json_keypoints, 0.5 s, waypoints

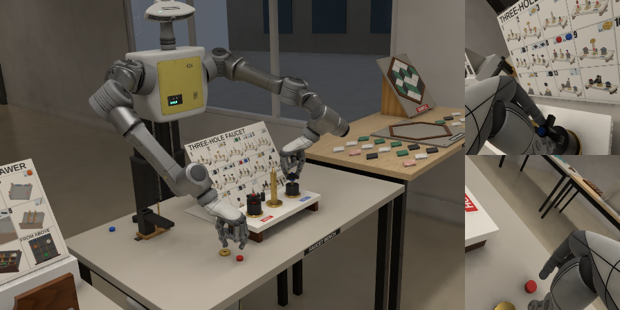R 750 -311 51, 0 0 -100, 91 41 0, 19, tips 14 26 134, 16 76 135, 7 46 80, -11 43 71. L 655 64 139, 0 0 -100, 66 75 0, 6, tips 16 -35 134, 17 -66 136, 7 -48 68, -11 -46 60. Base. Camera 1692 -1122 717, -72 63 -30, 67 74 -6
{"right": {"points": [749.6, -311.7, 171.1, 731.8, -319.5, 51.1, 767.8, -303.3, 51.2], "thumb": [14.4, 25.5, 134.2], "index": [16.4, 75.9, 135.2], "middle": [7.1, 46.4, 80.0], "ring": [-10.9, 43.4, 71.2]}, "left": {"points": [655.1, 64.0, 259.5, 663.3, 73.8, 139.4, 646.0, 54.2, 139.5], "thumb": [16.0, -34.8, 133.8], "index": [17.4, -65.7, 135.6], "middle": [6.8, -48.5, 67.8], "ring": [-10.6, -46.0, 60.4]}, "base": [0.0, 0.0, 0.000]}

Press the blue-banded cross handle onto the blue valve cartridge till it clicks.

{"right": {"points": [749.5, -311.7, 171.2, 731.6, -319.6, 51.1, 767.9, -303.4, 51.2], "thumb": [14.5, 25.6, 134.2], "index": [16.3, 76.4, 135.0], "middle": [7.1, 46.6, 80.3], "ring": [-10.9, 43.4, 71.3]}, "left": {"points": [654.6, 64.1, 244.7, 660.9, 71.6, 124.6, 647.6, 56.6, 124.7], "thumb": [21.0, -72.8, 115.8], "index": [25.4, -24.7, 112.6], "middle": [6.8, -48.3, 67.5], "ring": [-10.6, -46.1, 60.3]}}
